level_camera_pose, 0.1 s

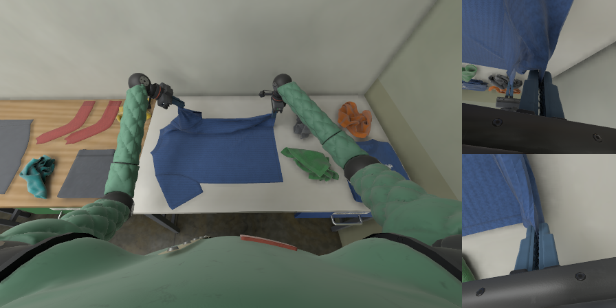R 238 775 728, 0 100 0, 1 0 100, 3. L -247 665 700, 65 73 21, -20 -10 97, 4. Base. Head 0 58. Camera 1675, 0 85 52, 100 0 0
R559694432500600500501500600003 L438666425565573521480490597004 B500500500 E500500

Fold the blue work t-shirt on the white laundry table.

R560694438500600500501500600002 L439666432565574516480496598005
